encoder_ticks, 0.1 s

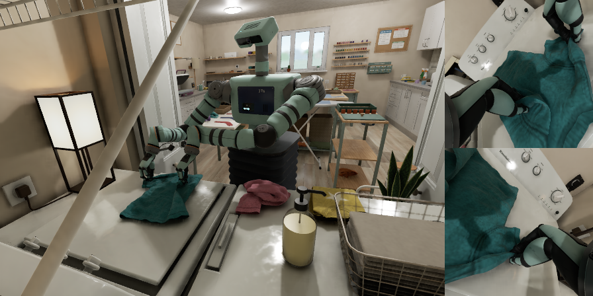R joints 23 37 -12 99 56 -89 47, 519 -297 25, -1 0 -100, 100 4 -1, 0, tips 10 30 105, 18 38 104, 5 42 105. L joints 67 -2 -68 71 56 -108 122, 462 -137 32, 0 0 -100, -99 -11 0, 0, tips 13 -33 105, 19 -42 106, 5 -39 106. Torso joints 342. Base. Camera 1013 470 470, -76 -55 -35, -57 82 -6
2313,2466,1908,3175,2685,1035,2578,0,10,30,105,18,38,104,5,42,105,2810,2020,1277,2851,2689,814,3433,0,13,-33,105,19,-42,106,5,-39,106,342,0,0,2048

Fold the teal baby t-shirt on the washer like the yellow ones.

2312,2465,1907,3173,2684,1038,2576,0,15,58,94,15,25,98,5,34,101,2810,2024,1281,2863,2690,802,3440,0,15,-60,93,15,-25,97,4,-30,101,342,0,0,2048
